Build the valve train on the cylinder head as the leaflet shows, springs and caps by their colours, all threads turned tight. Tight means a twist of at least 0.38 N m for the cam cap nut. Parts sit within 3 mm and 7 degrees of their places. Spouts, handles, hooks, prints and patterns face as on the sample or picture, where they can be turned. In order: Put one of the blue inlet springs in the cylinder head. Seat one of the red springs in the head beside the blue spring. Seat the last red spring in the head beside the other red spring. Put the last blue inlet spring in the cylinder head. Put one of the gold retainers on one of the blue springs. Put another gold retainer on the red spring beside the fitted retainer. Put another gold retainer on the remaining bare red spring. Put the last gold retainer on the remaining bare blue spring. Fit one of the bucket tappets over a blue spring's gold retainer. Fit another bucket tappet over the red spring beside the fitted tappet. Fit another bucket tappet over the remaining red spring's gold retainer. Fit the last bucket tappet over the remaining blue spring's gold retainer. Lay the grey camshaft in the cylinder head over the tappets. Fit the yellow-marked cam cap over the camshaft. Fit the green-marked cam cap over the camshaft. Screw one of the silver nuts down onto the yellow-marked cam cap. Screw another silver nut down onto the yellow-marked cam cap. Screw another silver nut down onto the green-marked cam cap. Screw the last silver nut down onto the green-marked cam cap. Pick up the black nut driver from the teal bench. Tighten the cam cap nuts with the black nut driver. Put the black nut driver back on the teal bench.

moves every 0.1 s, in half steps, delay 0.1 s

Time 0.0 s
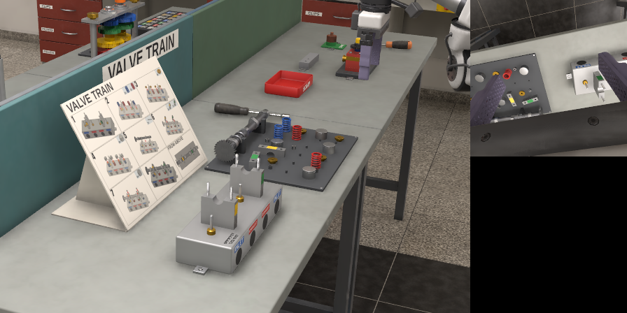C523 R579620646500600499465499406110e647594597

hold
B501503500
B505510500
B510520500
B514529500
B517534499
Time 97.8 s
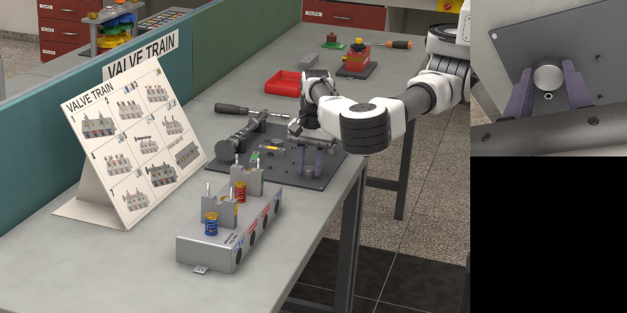C523 R556699688500600500407500538032e569635599

R500498500
R500486500
R498470496
R487448480
R474430458
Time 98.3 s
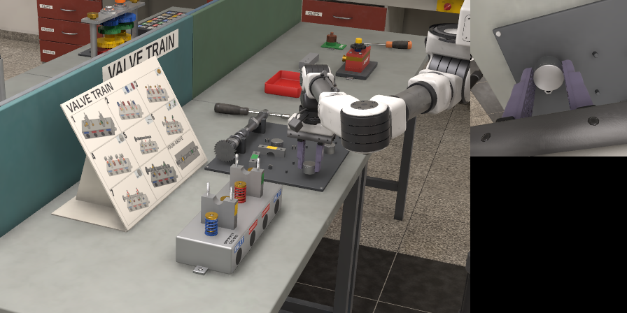C523 R555693687500600500407500538032e571632598

R462424436
R453428424e558456459
R448434416
R446438413
R446444408
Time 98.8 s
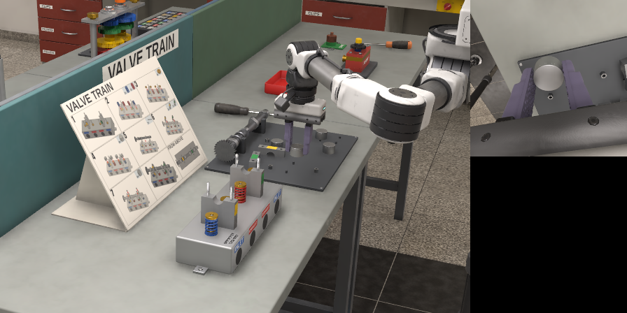C523 R545676670500600500407500538032e582624589

R445450407e548478476
R443454406499500502500
R442456403
R442460403
R440462402e514484497
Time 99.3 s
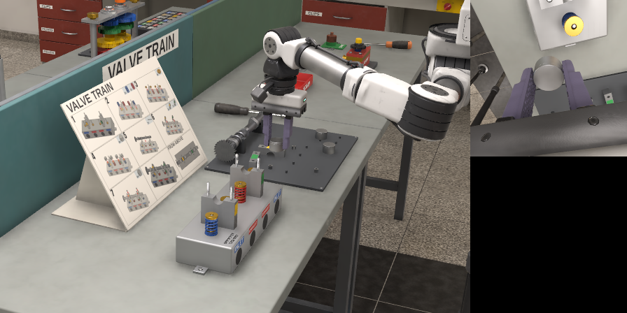C523 R530664645500600501407500538032e594620583

R440468402e507480500
R440470399e504480500
R440476399e502466504
R438484398497500501500e495462509
R436492397e484478511
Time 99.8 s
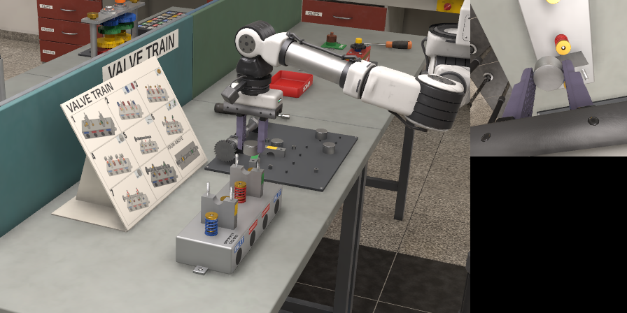C523 R515656619501600501407500538032e596615583

R436502397e474498512
R440520399e469512512
R443538409e467522512
R455562428e473532509
R469574451e478536505
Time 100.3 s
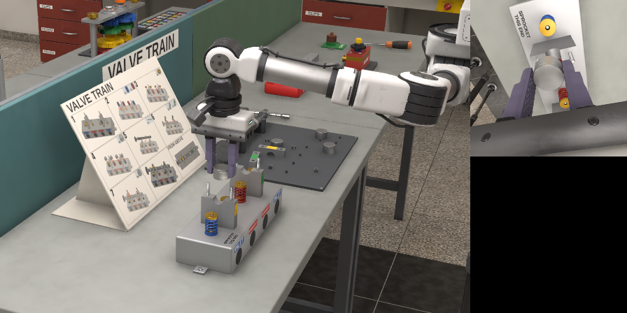C523 R500659594500600501407500538032e590615586

R482566475e492530502
R493544493e496522500
R498524499e498514499
hold
hold
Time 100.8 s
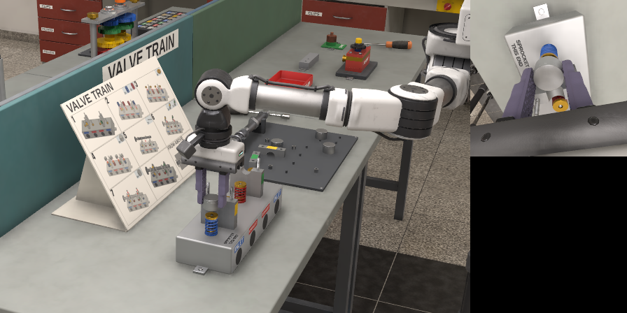C523 R497672589500600500407500538032e587622587

hold
R499512502
R499524502
R499532502
R500528500
R500524500
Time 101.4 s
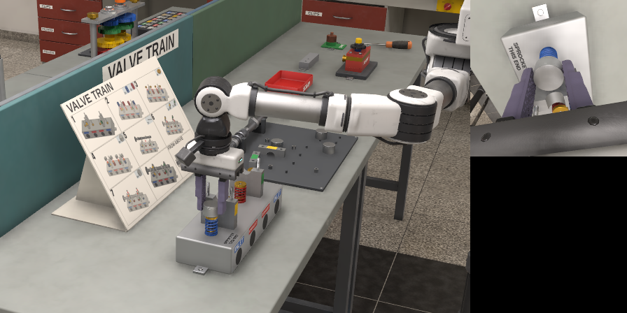C523 R497676589500600500407500538032e587624587

R500520500
R500520500
hold
hold
R499502502
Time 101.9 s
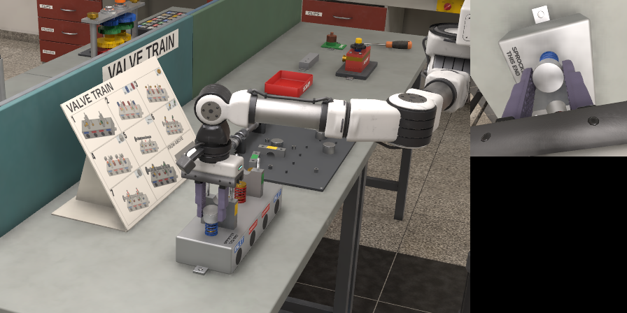C523 R497679589500600500407500538033e587626586

R499500502500500500510
hold
hold
hold
R501500503502500501500
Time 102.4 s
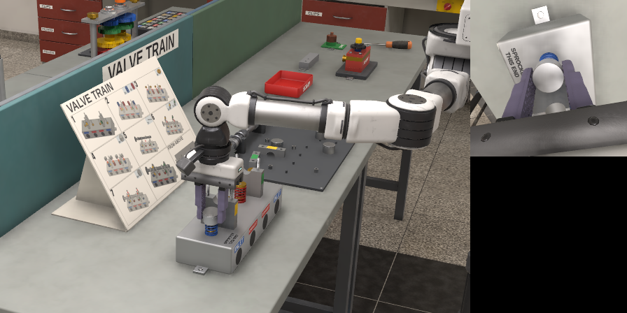C523 R497680589500600499407501538036e587626586

hold
R501500498
hold
hold
hold
R500486500
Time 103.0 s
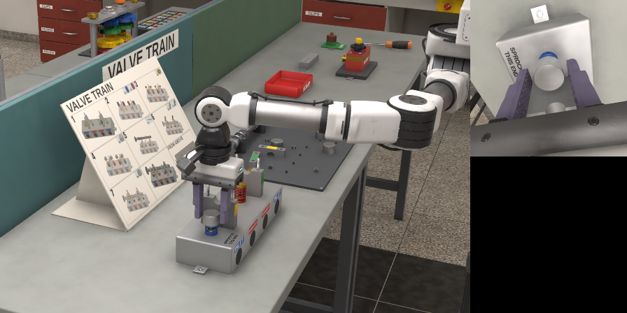C523 R497680589500600500407500538043e587626586

R499470502
R502442508e496464502
R506424520e501454503
R513414543e506454501
R521422569e509460501
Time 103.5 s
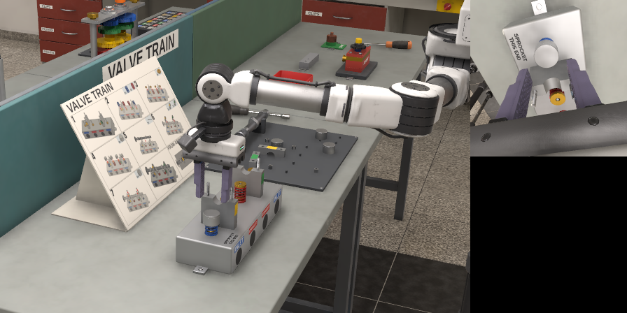C523 R498667592500600500407500538043e587620587

R527440590e507470500
R531460602e504480500
R532480609e501484503
R532492612e494488506
R531502613e489496507
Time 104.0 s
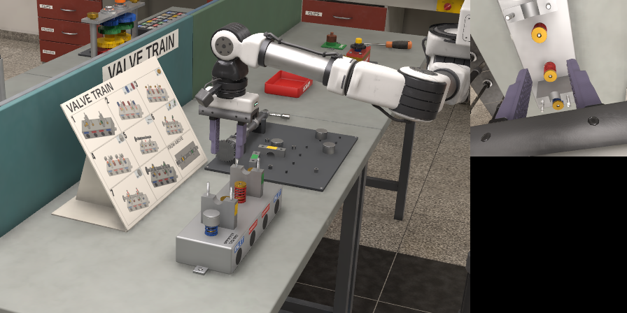C523 R505655617499600499407500538043e589613587

R531508613e482498510
R532516612e475502513
R533520610e472504515
R533522610e467504519
R533524610e462504524
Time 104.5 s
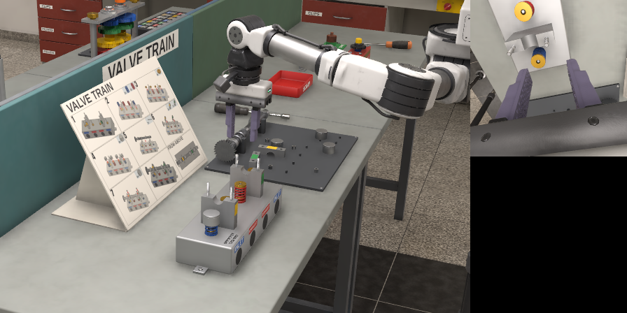C523 R513659645499600499407500538043e584612590

R532528609e456504529
R532530609501500498500e451508533
R533534607e447508540
R531534606e447504545
R531536606e445504551
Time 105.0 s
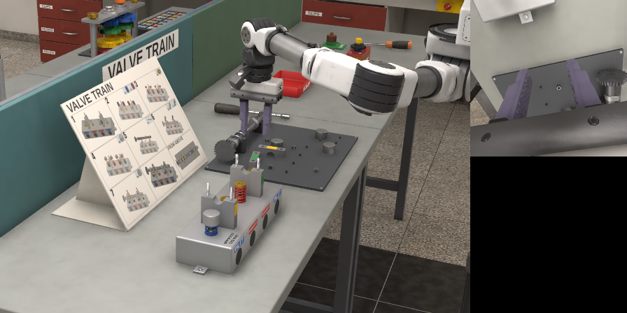C523 R521667674500600499407500538043e572613598

R531536606e442512556
R532538604e442512563
R530540603e443512570
R530542603e445516574
R532540604e447518578
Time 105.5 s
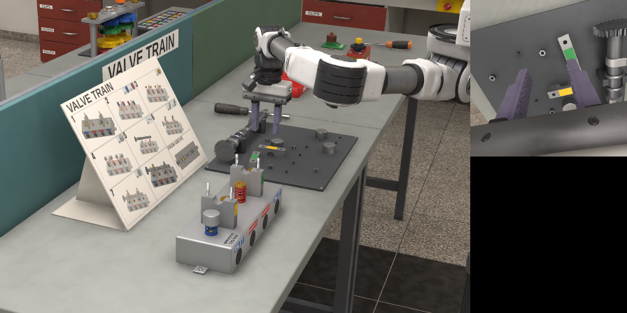C523 R530678704500600499407500538043e555616617

R531542602501500498500e450524584
R530542601e455520588
R527542594
R526538584
R519528561
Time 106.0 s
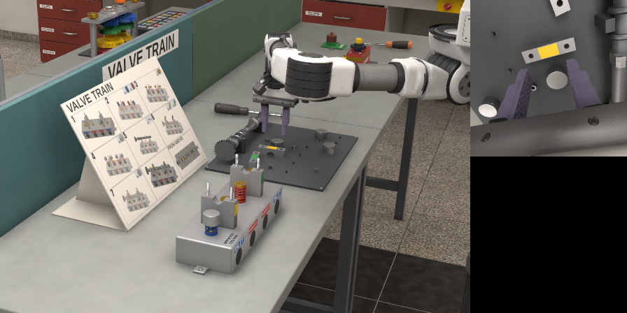C523 R536687727500600499407500538043e545621636

R512518538
R506508518
hold
hold
hold
R500518500
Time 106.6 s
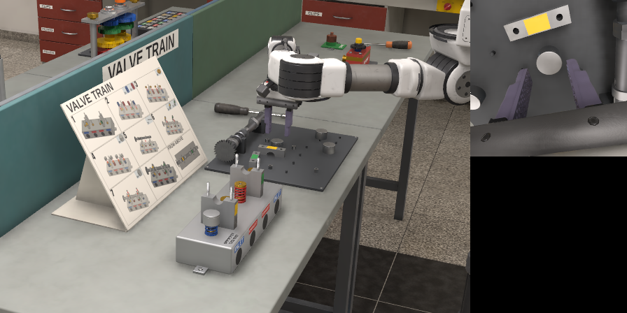C523 R539691734500600500407500538043e542624644

R500534500e499512502
R500540500e499514506
R499534502e496514502
R500522500e499512502
hold
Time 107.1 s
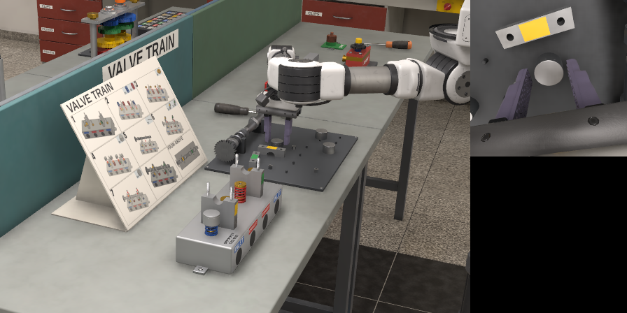C523 R538698734500600500407500538043e542627645

hold
R500498500500500500460
R500498500500500500460
R500500500500500500460
hold
hold
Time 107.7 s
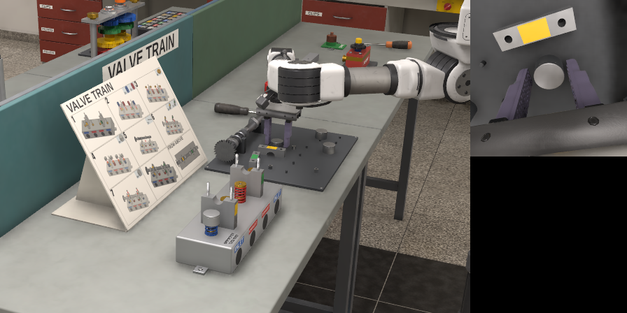C523 R539699734500600500407500538035e542627645

R500500500500500500490
R500500500500500500490
R500500500500500500490
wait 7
R498486499
R497472493
R491452473
R486442447
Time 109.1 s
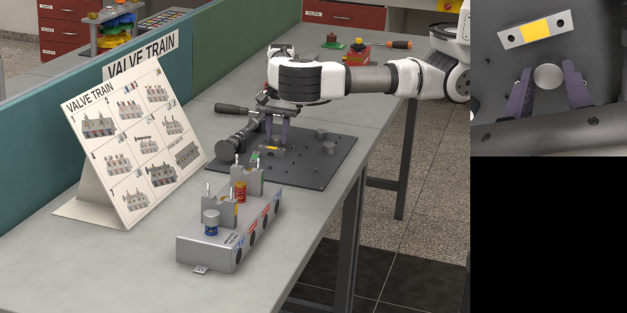C523 R538695733500600500407500538033e542626644

R479438424e527460425
R475440407
R473446399
R471450398500500500500e549474413
R470454397
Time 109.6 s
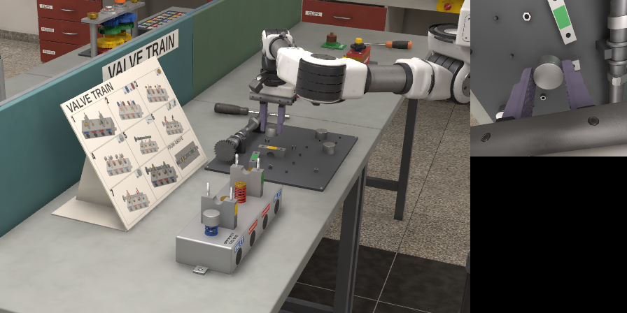C523 R532680711500600500407500538033e550618625

R471456395
R469460394e559486428
R469464394e560486433
R470466392e562486437
R471466391
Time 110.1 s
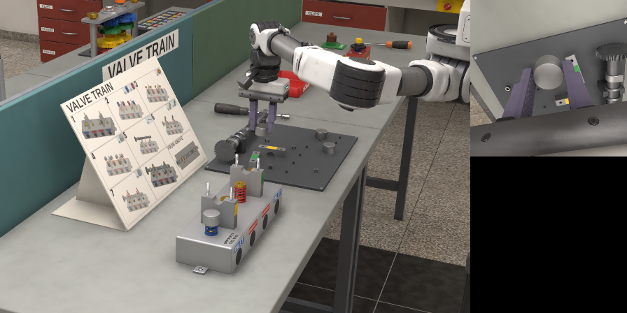C523 R525669684500600500407500538033e565614605

R468468391499500502500
R468472391e555498456
R468476388e551498463
R469478387e548496468
R469482390e543502472
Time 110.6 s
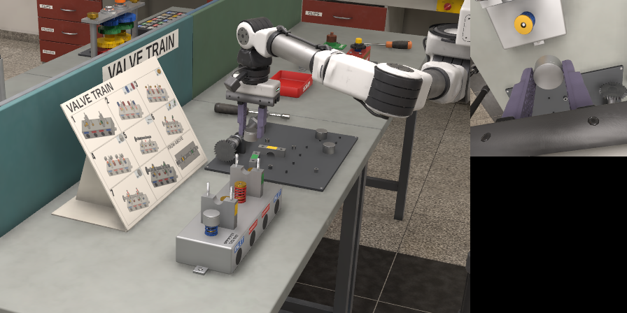C523 R517662655500600500407500538033e580613592

R468484388e537500478
R469490387e532500482
R469498387e528502485
R469510387e519510488
R470524392e516518489
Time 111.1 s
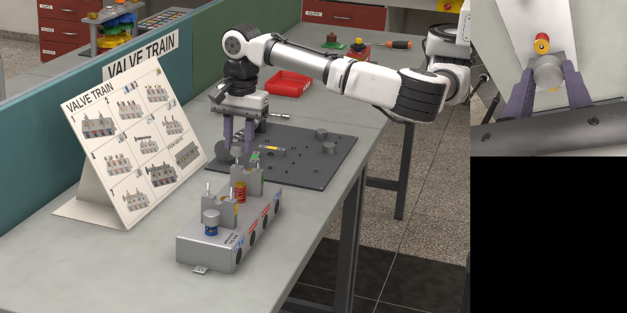C523 R508660623500600501407500538033e590614586

R476542410
R480556434
R490552463
R495538485
R499520497
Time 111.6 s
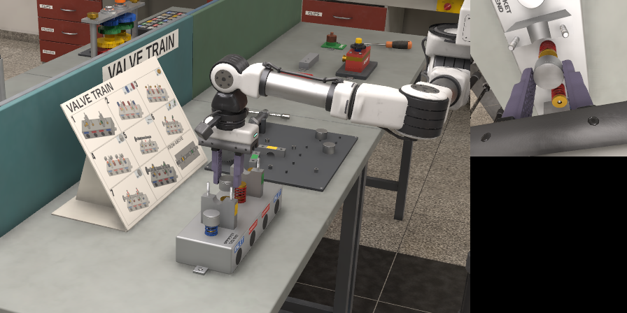C523 R504670608500600500407500538033e591620585

hold
hold
hold
R499512502
R501524503e500504500
R501530503
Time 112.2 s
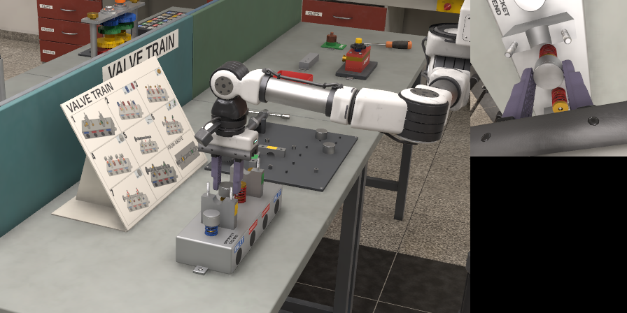C523 R504674608500600500407500538033e591622584

R500526500
R500524500
R500524500
R498518499
hold
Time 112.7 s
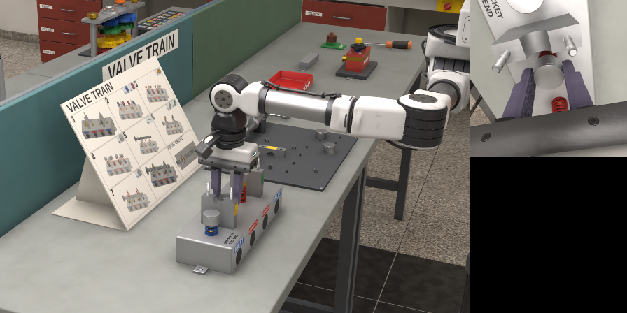C523 R504680608500600500407500538033e591625584

hold
R500502500500500500510
hold
hold
hold
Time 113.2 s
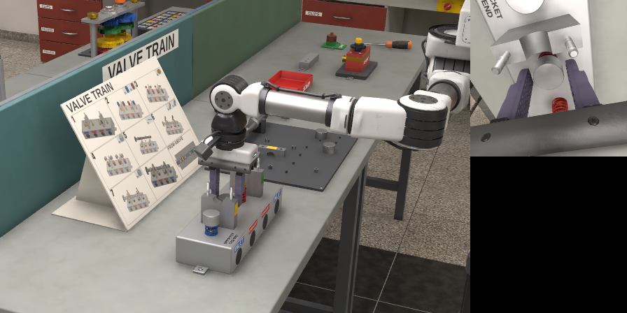C523 R504680608500600500407500538043e591625584

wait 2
R500486500
R501472503e503480499
R507448511e503468499
R515432526e504462500
R528434550e510466499
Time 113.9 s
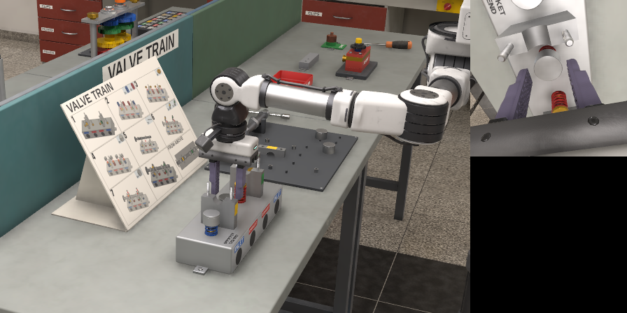C523 R505674609500600500407500538043e592622584

R541444575e510470499
R550462590e507476500
R554480595e504484500
R557494598e499492502
R556502600e493496503
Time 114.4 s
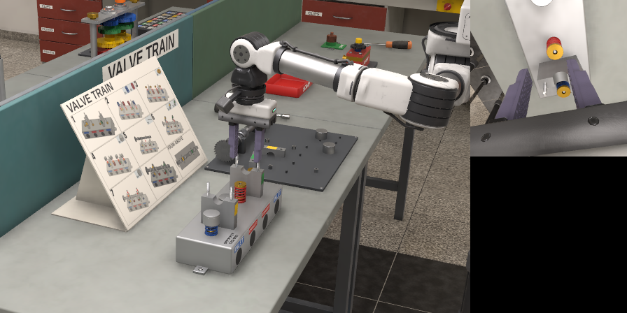C523 R517662630500600500407500538043e594614584

R556510600e487496506
R557514598e479498511
R557518598e473500514
R555518597e466500517
R555522597e458498523
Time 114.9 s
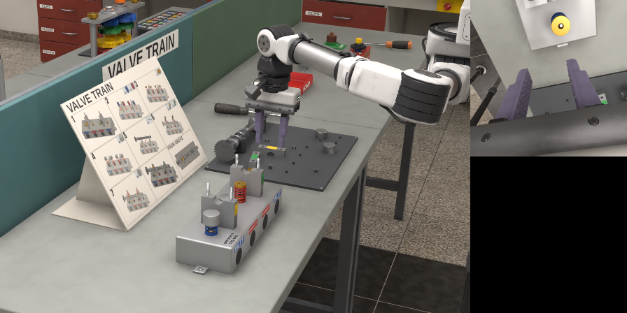C523 R530665653499600499407500538043e590614586

R555524597501500498500e450502528
R556526596e446498535
R554528595e440498543
R554530595e435502549
R554530595e430508556
